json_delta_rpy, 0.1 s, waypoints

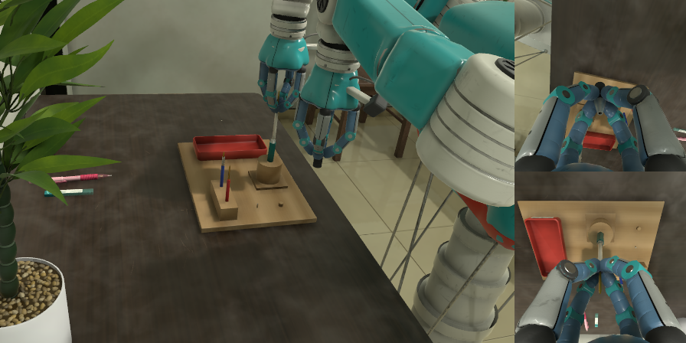R 444 -76 176, -1 -1 -100, 55 84 -1, 2, tips 0 -8 123, 8 0 123, 0 8 124, -8 0 124. L 403 111 191, 0 0 -100, 33 94 0, 7, tips 0 11 122, 11 0 122, 0 -10 123, -10 0 123. Base. Camera 570 714 516, -11 -85 -52, -99 7 10

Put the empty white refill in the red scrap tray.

{"right": {"position": {"x": 7.1, "y": -9.0, "z": 11.0}, "rotation": {"roll": -0.1, "pitch": 0.0, "yaw": 0.0}, "grip": 0.00, "thumb": {"thumb_x": 0.0, "thumb_y": 4.1, "thumb_z": -2.1}, "index": {"index_x": -5.4, "index_y": 0.0, "index_z": -2.9}, "middle": {"middle_x": 0.0, "middle_y": -7.2, "middle_z": -4.1}, "ring": {"ring_x": 6.7, "ring_y": 0.0, "ring_z": -3.7}}, "left": {"position": {"x": 0.0, "y": -0.6, "z": 0.0}, "rotation": {"roll": 0.1, "pitch": 0.0, "yaw": 0.1}, "grip": 0.00, "thumb": {"thumb_x": -1.0, "thumb_y": -12.0, "thumb_z": -7.0}, "index": {"index_x": -17.0, "index_y": 2.0, "index_z": -10.0}, "middle": {"middle_x": -2.0, "middle_y": 18.0, "middle_z": -11.3}, "ring": {"ring_x": 18.8, "ring_y": 2.0, "ring_z": -12.0}}, "base": {"forward": -0.6, "left": 0.0, "turn_left": 0.0}}
